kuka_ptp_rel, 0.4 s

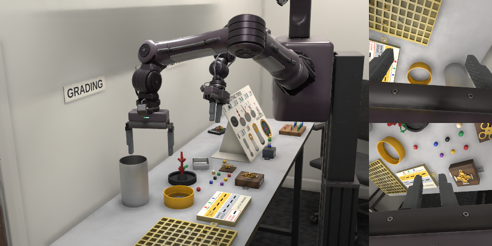R joints 115 66 -114 134 -54 15 17, 363 -111 236, 2 49 -87, -58 -71 -41, 24. L joints 141 53 -148 95 -75 27 -150, 485 396 273, -1 0 -100, 100 0 -1, 110. Torso joints 822. Base. Camera 134 1566 696, 20 -94 -27, -98 -20 -2

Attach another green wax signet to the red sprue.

R: PTP_REL {A1 0.47, A2 32.27, A3 0.99, A4 3.38, A5 -7.74, A6 9.33, A7 -29.13}
L: PTP_REL {A1 -0.21, A2 -0.17, A3 0.03, A4 -0.24, A5 0.10, A6 0.10, A7 -0.04}
